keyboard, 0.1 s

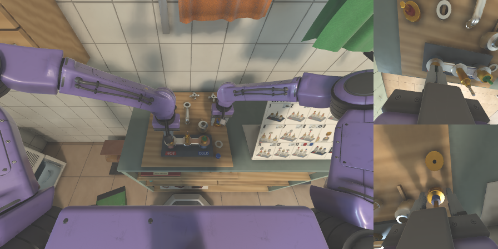R 162 601 400, 0 100 0, 100 0 0, 52. L -73 522 282, 0 100 0, 100 0 0, 7. Base. Head 0 57. Camera 629, 0 84 54, 100 0 0

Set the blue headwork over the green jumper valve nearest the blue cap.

R> x24 L> x7
